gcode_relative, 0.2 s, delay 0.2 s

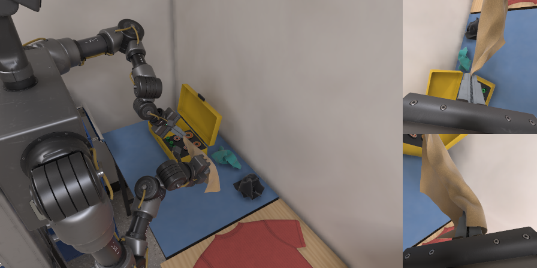R 514 -81 290, 84 20 -50, 52 -12 84, 2. L 514 139 290, 63 -16 -76, -77 -5 -64, 2. Base. Camera 88 -672 1072, 41 64 -65, 85 -52 3

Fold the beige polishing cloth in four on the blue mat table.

T1 G91 G1 X-8.3 Y0.1 Z-0.5 A5.4 B1.6 C3.2 S0.3
T2 G91 G1 X-8.0 Y1.3 Z-0.6 A-4.2 B0.2 C-1.9 S2.4
